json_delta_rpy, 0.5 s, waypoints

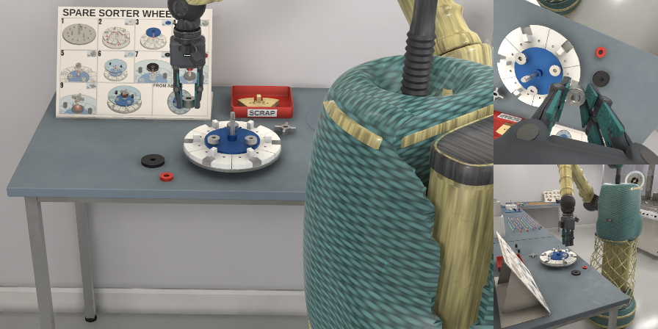R 779 -61 169, 0 0 -100, 56 83 0, 28. Base. Camera -723 932 958, 69 -54 -47, -61 -79 2

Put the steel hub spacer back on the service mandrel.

{"arm": {"position": {"x": -43.3, "y": -92.8, "z": -6.0}, "rotation": {"roll": -0.6, "pitch": 0.4, "yaw": -0.8}, "grip": 0.00}, "base": {"forward": 0.0, "left": 0.1, "turn_left": 0.0}}
